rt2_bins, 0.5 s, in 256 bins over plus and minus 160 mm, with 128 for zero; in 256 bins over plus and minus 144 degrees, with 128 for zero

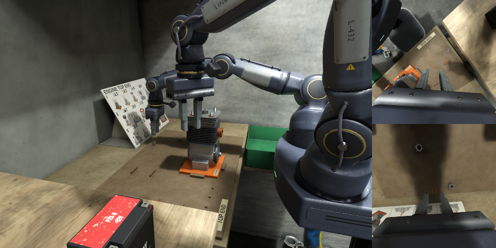R 705 -225 860, 7 0 -100, 0 100 0, 28. L 406 189 1051, 0 0 -100, 70 71 0, 26. Base. Camera 242 742 1242, 29 -91 -31, -95 -30 -1

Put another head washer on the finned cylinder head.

0 128 128 102 128 128 128 190 128 128 128 128 128 128 194 128 128 128
